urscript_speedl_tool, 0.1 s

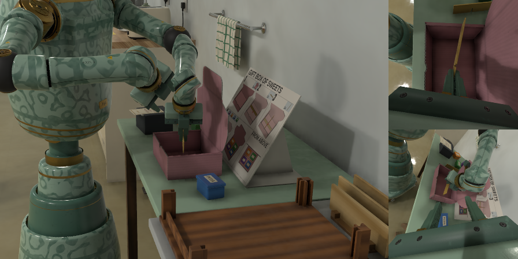R -77 355 1403, 23 55 80, 57 -75 35, 56. L -27 533 1619, -2 90 44, 100 1 3, 2. Base. Camera 1412, 0 30 95, 100 -1 0

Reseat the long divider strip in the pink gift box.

speedl(in_tool([0.000, 0.000, 0.000, 0.00, 0.00, 0.00]), a=5) # right
rq_move(125) # right
speedl(in_tool([-0.030, 0.020, 0.073, 0.00, 0.00, 0.00]), a=5) # left
rq_move(255) # left
set_base([0.000, 0.000, 0.00])
